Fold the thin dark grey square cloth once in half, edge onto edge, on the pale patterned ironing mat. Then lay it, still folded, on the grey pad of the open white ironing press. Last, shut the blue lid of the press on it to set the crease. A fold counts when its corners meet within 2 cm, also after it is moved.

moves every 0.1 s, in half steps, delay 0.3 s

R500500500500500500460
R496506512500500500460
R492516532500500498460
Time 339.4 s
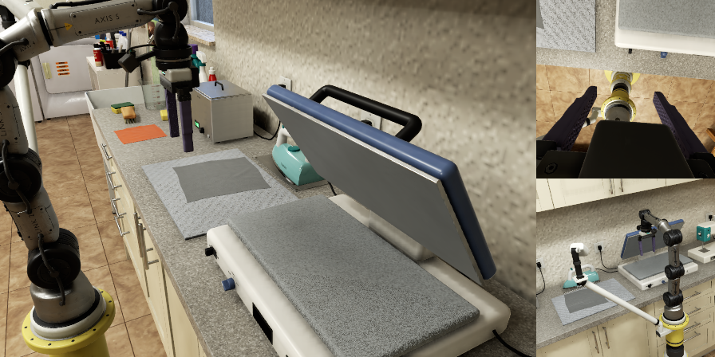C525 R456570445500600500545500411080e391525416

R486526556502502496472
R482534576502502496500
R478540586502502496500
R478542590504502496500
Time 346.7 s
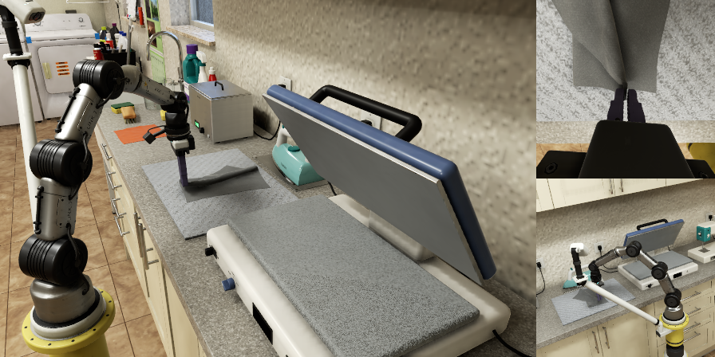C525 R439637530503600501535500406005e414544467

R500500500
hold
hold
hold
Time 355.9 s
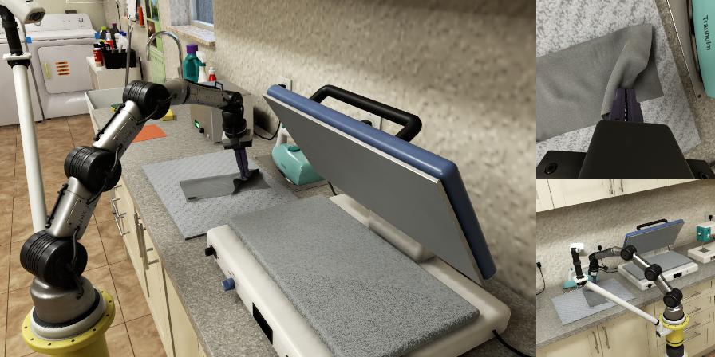C525 R484635544514598516599487495002e434556475

R518514498
hold
hold
hold
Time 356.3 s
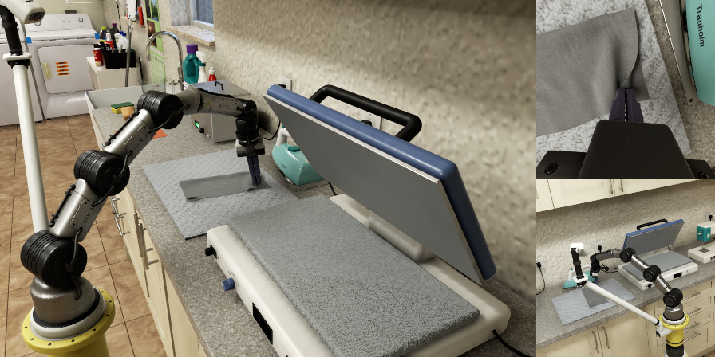C525 R492641543514598515599487497002e440563477

R500500500500500500531
hold
hold
hold
hold
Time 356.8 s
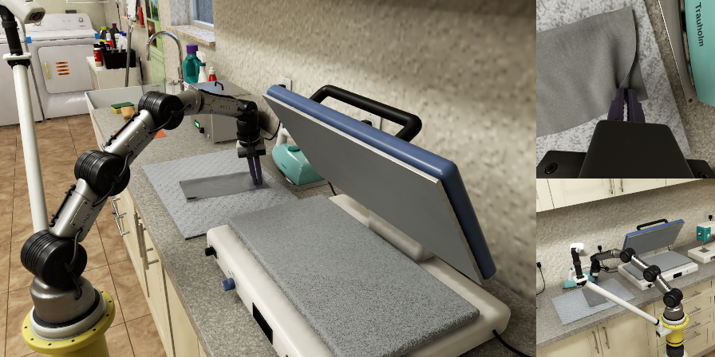C525 R492641543514598515599486497011e440563477

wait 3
R518500498
R538500498
R550500498
R550502500
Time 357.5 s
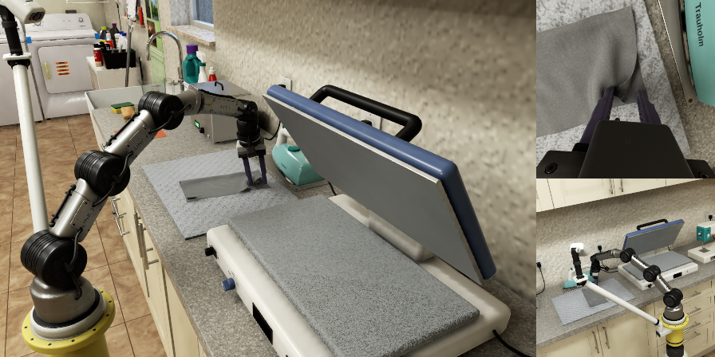C525 R493641543514598516599486497033e440563477

R538506500
R524508500
R512506500
hold
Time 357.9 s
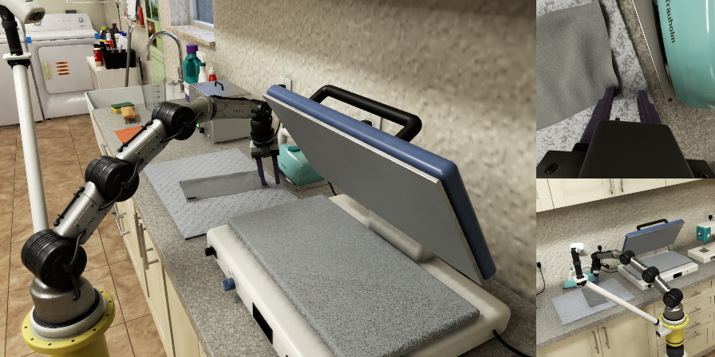C525 R503641543514598515599486497033e446569478

R502504498
hold
hold
hold
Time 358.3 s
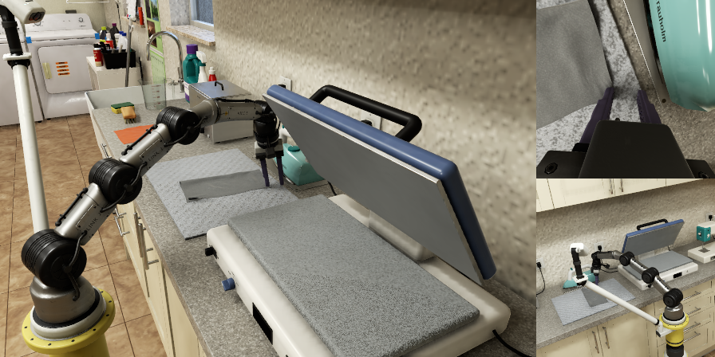C525 R505642543514598516599487497033e449572478

R500480500500500500505
R498458500500502500500
R490456498500514502500
R478470494498530504500
R468480492498544506500
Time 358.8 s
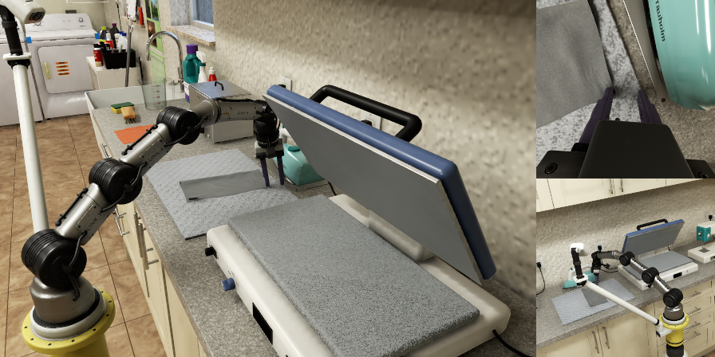C525 R505640542514598516599487497038e449572478

R460488492498556510500
R454492490498560510500
R454492490498562510500
R454492490500562510500
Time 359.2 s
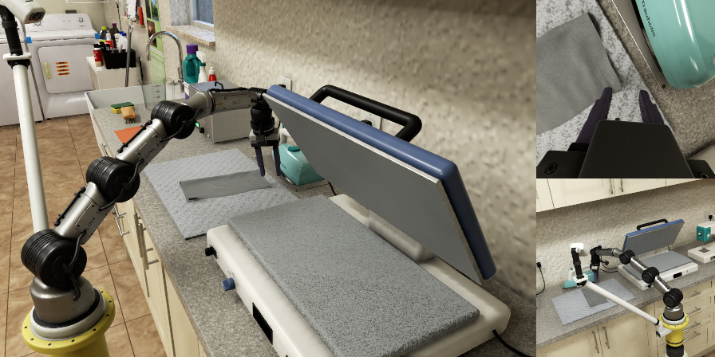C525 R501633541514598512597489476038e446568478

R456494488498562512500
R456492490498562510500
R454494492498562510500
R454494492500562510500
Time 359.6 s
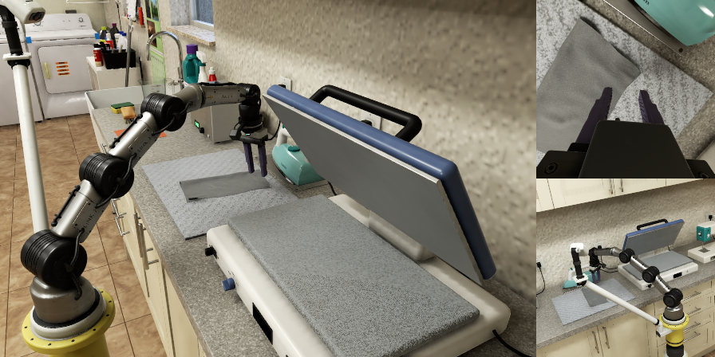C525 R491631539510599505576496435038e441563478

R454498490500562510500
R452500490500562508500
R454504492500562506500
R456506492500562502500
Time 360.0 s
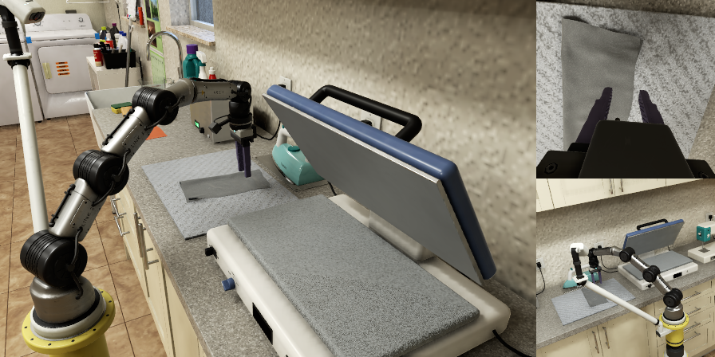C525 R481630537504600501538499407038e437560477

R454508490498562500500
R454510490500564500500
R456512490500564500500
R454512490500562500500
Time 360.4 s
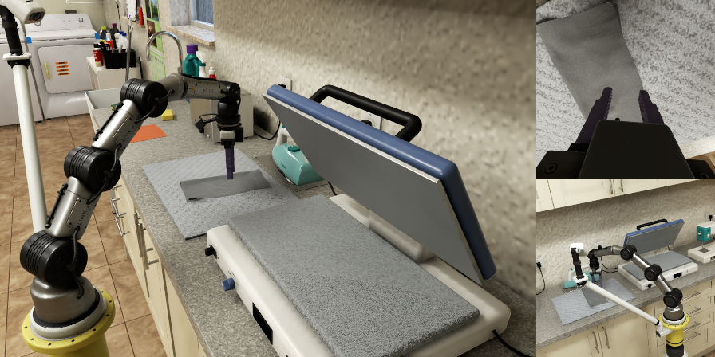C525 R471631535500600500491500400038e432555474

R454512490500562500500
R456510490500562500500
R458510490500560502500
R462510492500554502500
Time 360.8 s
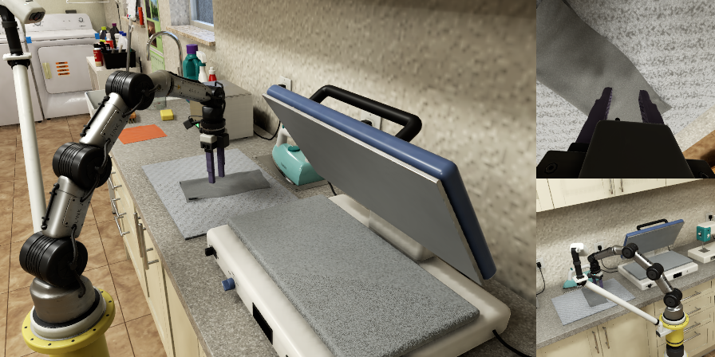C525 R461633533501600500446500416038e426550472

R468508494500544500500
R476506496500532500500
R484504496500522500500
R492502498500512500500
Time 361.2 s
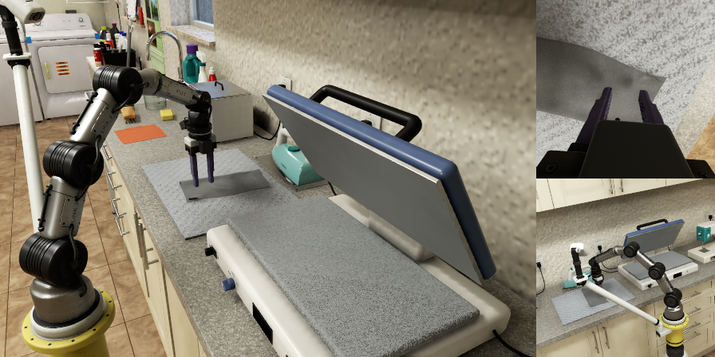C525 R451635530500600500415500448038e421547469

hold
hold
R502518494
R504534486
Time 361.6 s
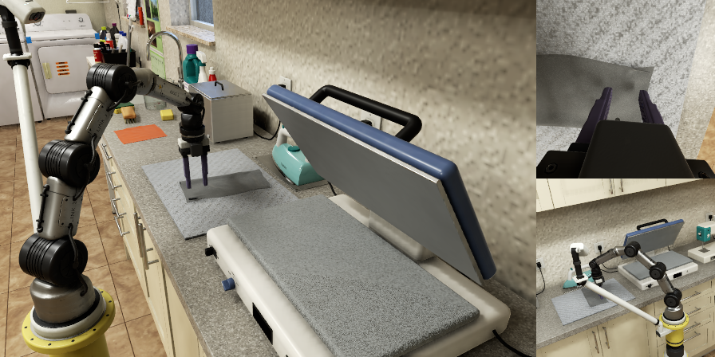C525 R447636530500600500407500464038e419546469

R508530474
R512516468
R512512472
R508508482
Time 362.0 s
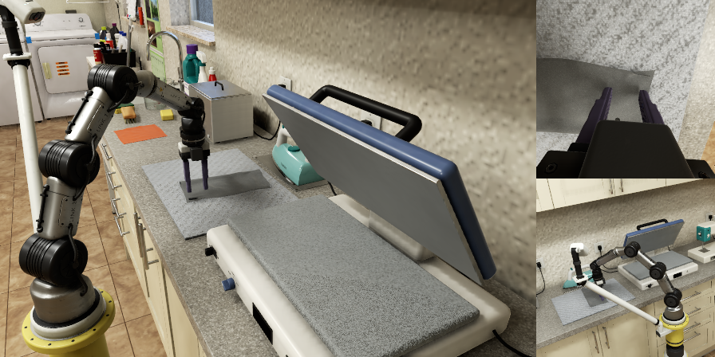C525 R448640528500600499407500464038e420547469

R504484492
R498464500498500500500
R492460512490500496500
R488470518478500492500
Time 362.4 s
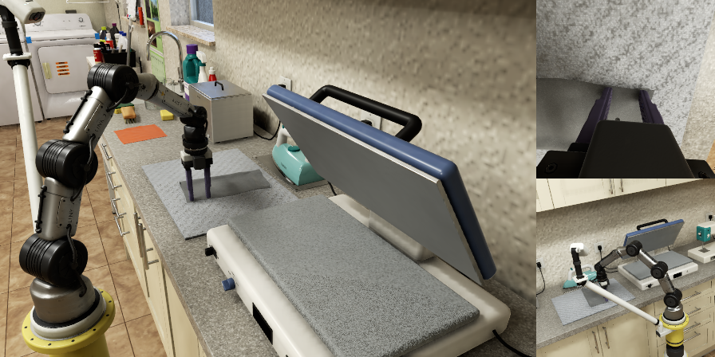C525 R450643523500600500407500464038e420545466

R484480524470500490500
R482486528468500488500
R482488528468500488500
R482488528470500488500
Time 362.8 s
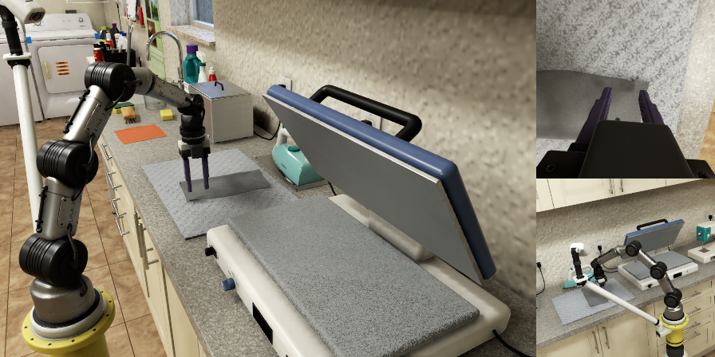C525 R449636524503600492407500464038e419546468

R486490524476500490500
R490492516482500494500
R494496508490500496500
hold
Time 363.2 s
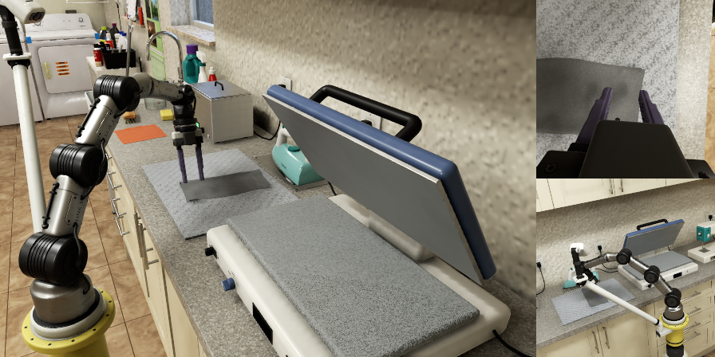C525 R444632531512594468407500464038e416556483

hold
hold
R494512502
R488526504
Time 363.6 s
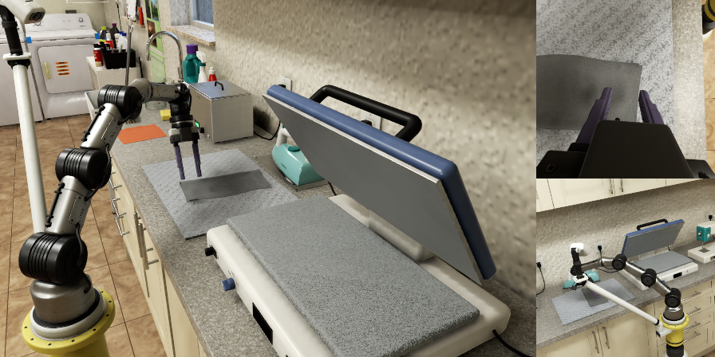C525 R443631533515590460407500464038e415562489

R488538502
R490542500
R496538502
R500530502
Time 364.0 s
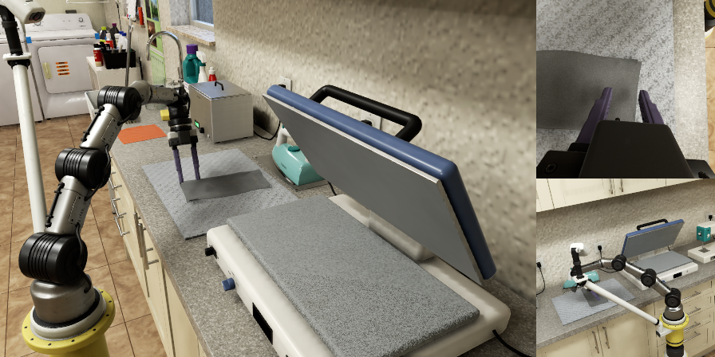C525 R441635533515591460407500464038e414562489

R500518500
hold
hold
R504504502500500502492
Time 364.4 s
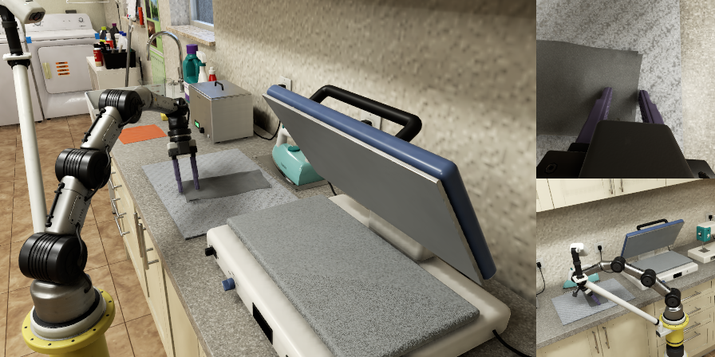C525 R441642534515591460407500464037e414565491

R510504502
R510506502500500500492
R510506502500500500500
R506504502500500502492
R508506502
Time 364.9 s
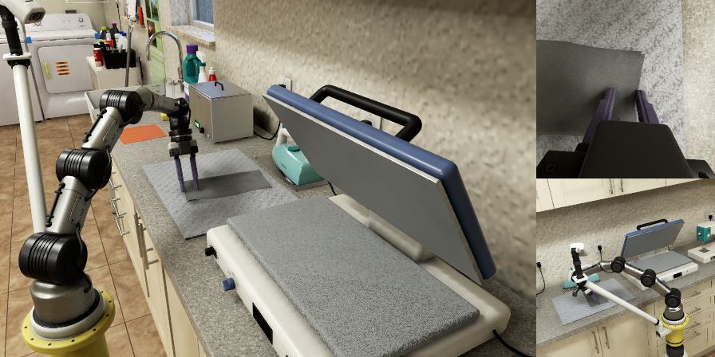C525 R441642534515591461407500465029e414565491

R506506502498500500494
hold
R504506500500500500497
hold
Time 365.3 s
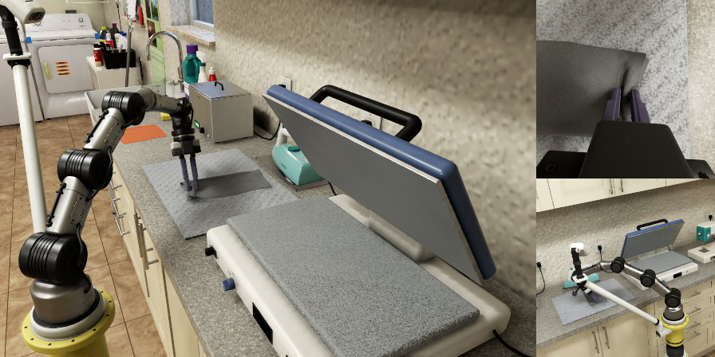C525 R443642535515591461406500465013e415566491

hold
hold
R504482500502500500497
R510456502
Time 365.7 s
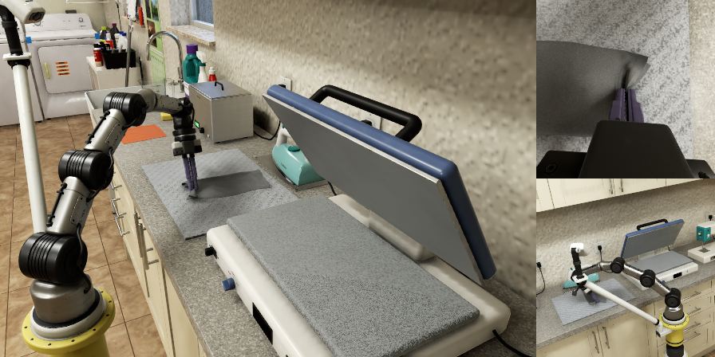C525 R444642535515591460406500465002e416567492

R514430506504500498500
R518418508506498496500
R526414510506488494500
R536416510504478494500
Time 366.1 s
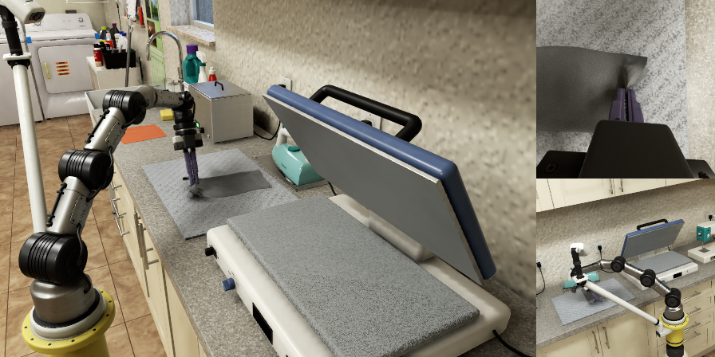C525 R445636535515591462406501465002e416565491

R542414514504470492500
R548410516504466490500
R550408512504466490500
R548414502504466492500
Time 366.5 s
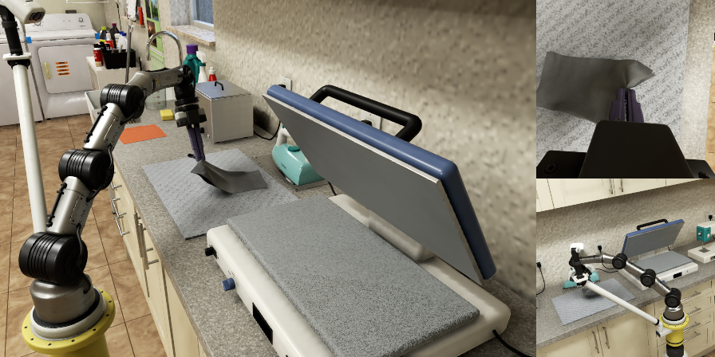C525 R452617538523592468411506454002e416561488

R542432488500466492500
R538448476498464494500
R530464462496464496500
R526474452496464496500
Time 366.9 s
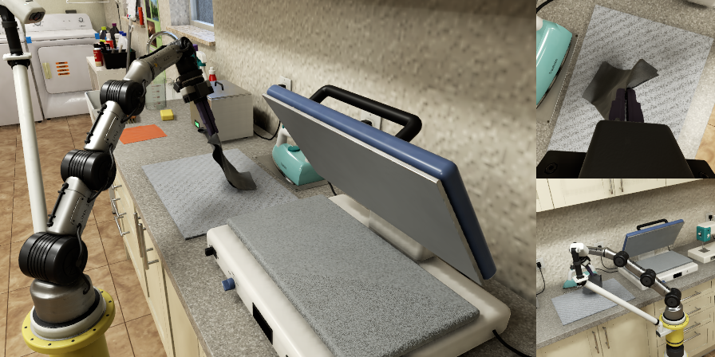C525 R462598539536591479427513433002e418558486

R526482446496464496500
R524482442494466496500
R524482440494466496500
R524482440494464496500
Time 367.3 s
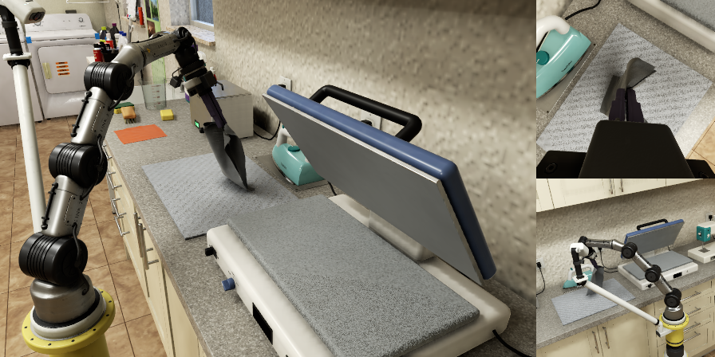C525 R469590530544589487449513415002e416546473

R524482438494464496500
R524482438494466498500
R524480440494466498500
R524482442494466496500
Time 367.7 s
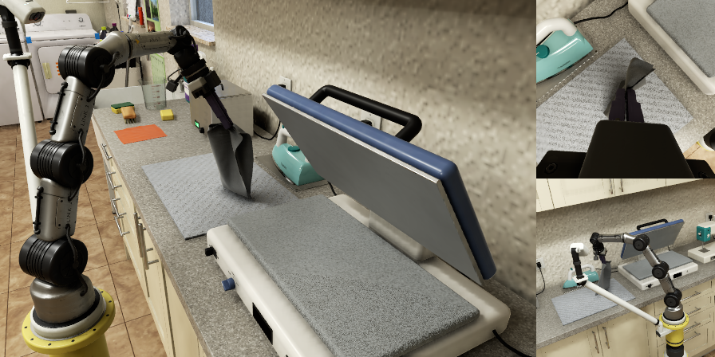C525 R475586517549587496474510404002e413535455

R524484444494464496500
R524486444494464496500
R524490442494468498500
R528494436494470498500
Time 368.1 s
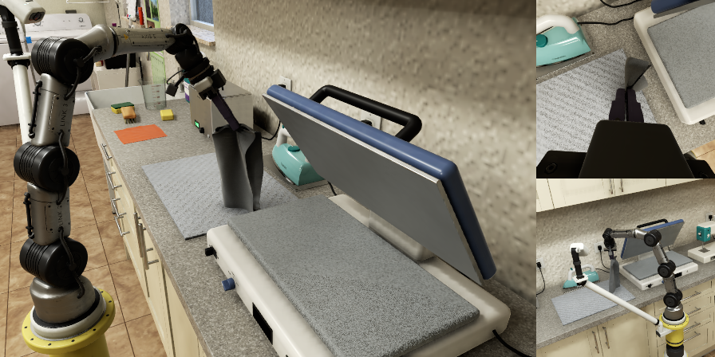C525 R480582503551586506501507400002e409529440

R536500426496472500500
R544504414496474502500
R548512410494474502500
R548518412494476500500
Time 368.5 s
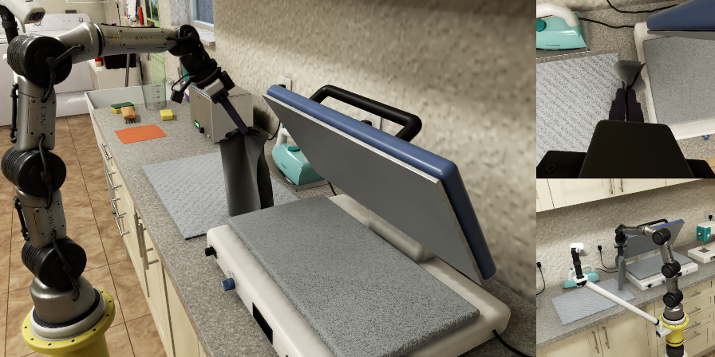C525 R486581490550585515525503403002e405527429

R546528412496484500500
R546534412498490500500
R546540414
R546546416
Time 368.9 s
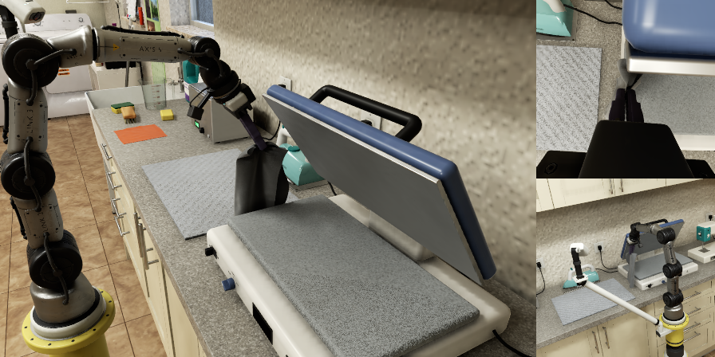C525 R497584470545586522542501409002e404526423

R546550418
R544550418
R544550418e544502488
R544548418
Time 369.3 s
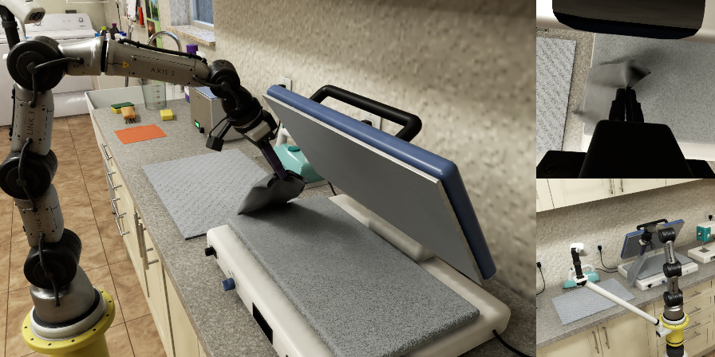C525 R508593451545587523545501411002e408527421

R544550418
R544548418
R544548420
R542544422
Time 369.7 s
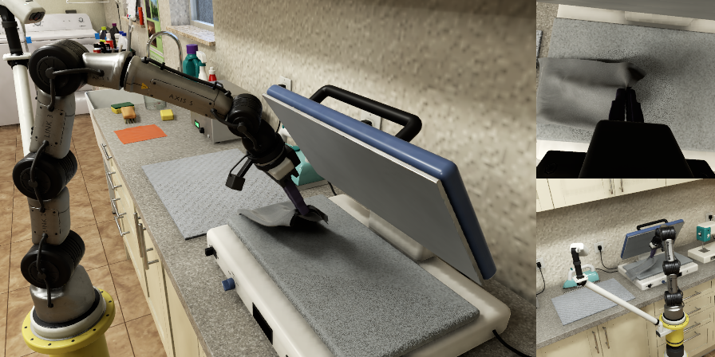C525 R517604433544587523545501411002e418528419

R536536428
R534530432
R532524438
R528520442
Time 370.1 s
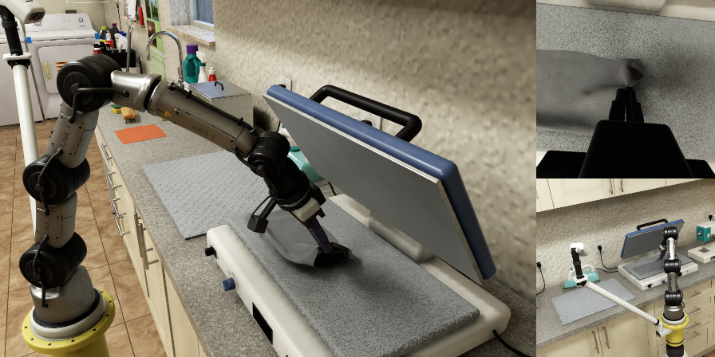C525 R527614415544587523545501411002e431533413

R524516450
R520512458
R512506476
hold
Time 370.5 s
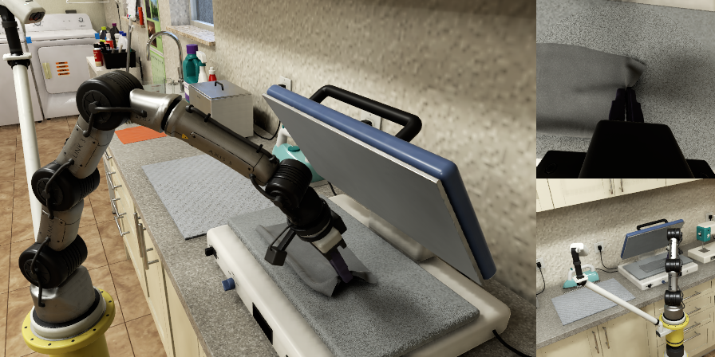C525 R534620402544587523545500411002e440538406

hold
hold
hold
R500502500500500500536
hold
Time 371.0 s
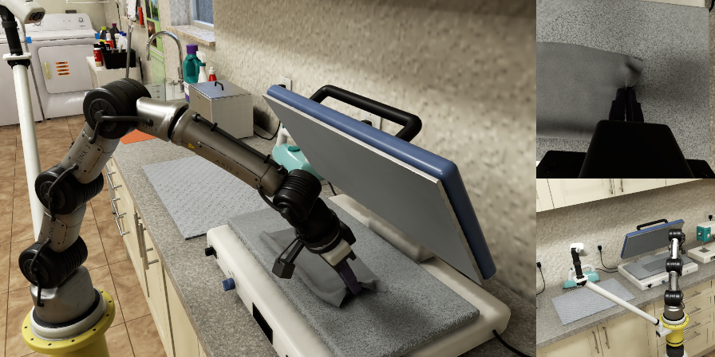C525 R536621397545587522545500410002e443540403

R500500500
hold
hold
hold
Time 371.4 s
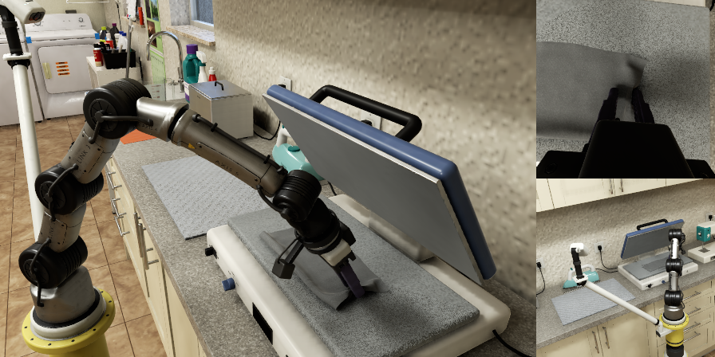C525 R536621397545587522545500410028e443540404

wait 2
R494480498
R488462500
R484456522
R480462550
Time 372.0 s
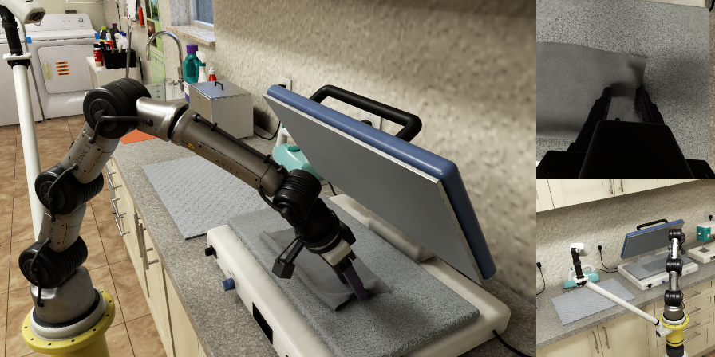C525 R536621397545587522545500410038e443540404

R480476572
R482494586
R482504594
R482506594
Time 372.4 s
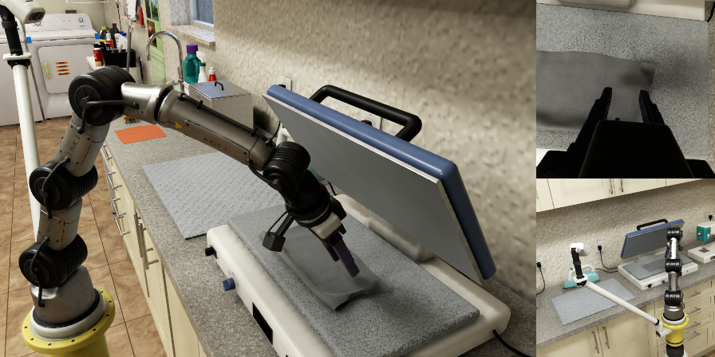C525 R532611405545587522544500410038e437536407

R482504594
R484504594
R484504590
R484504582
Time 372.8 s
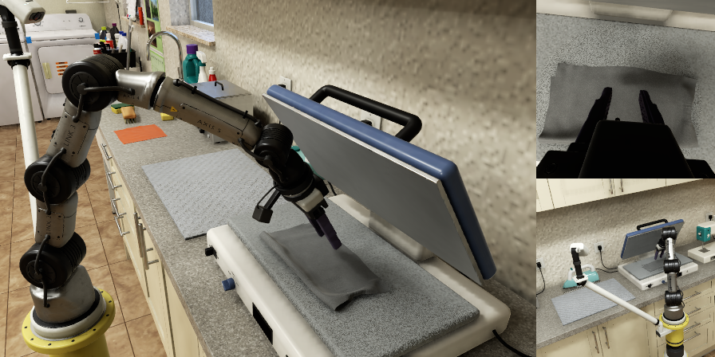C525 R528612425545587522544500410038e432533415

R488504566
R492502548
R496500524
R498500506
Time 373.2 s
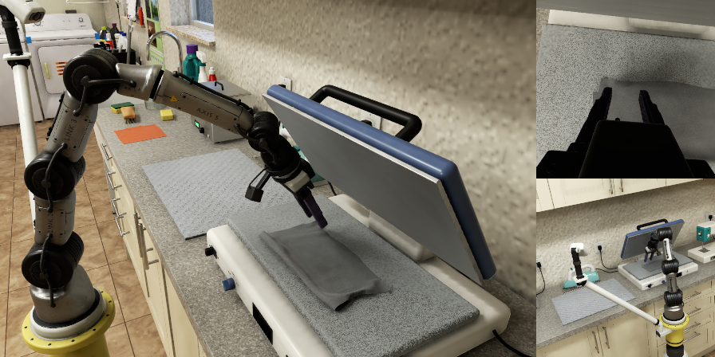C525 R524613444545587522544500410038e429532422

hold
hold
R508508506500500500462
R514516512
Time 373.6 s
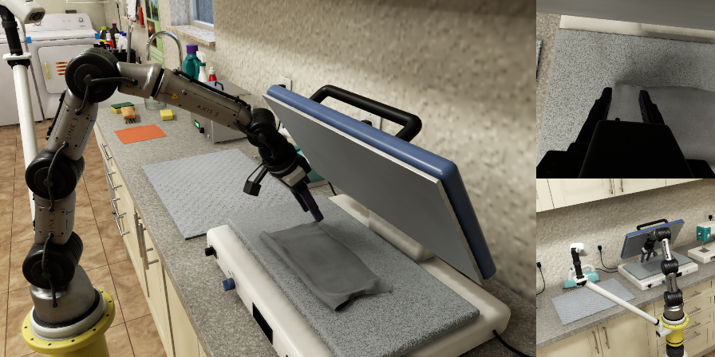C525 R523613449545587522544500410038e428532424

R516520512
R514520510
R510520508
R508522506
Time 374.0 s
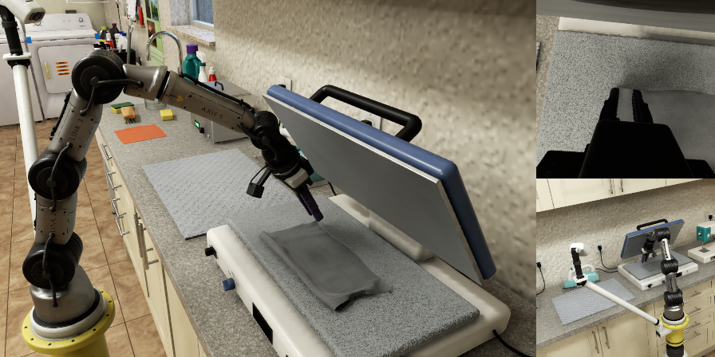C525 R525615450545587522544500410011e430533424

R504522502
R500520500
R492512500500498500500
R484506500500494500500
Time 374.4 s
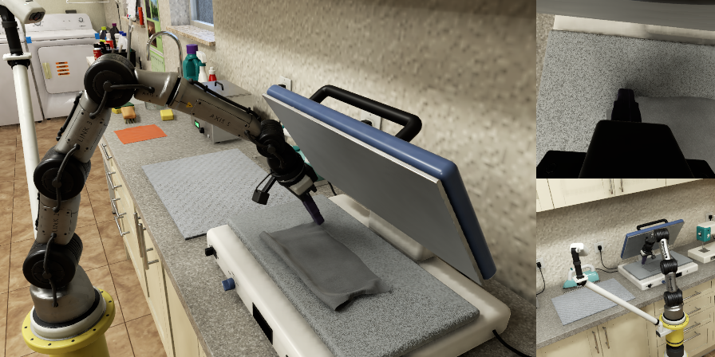C525 R527620452545587522544500410000e434535425

R482506500500494500500
R482506500500494502500
R480506502500494502500
R480506502500494502500
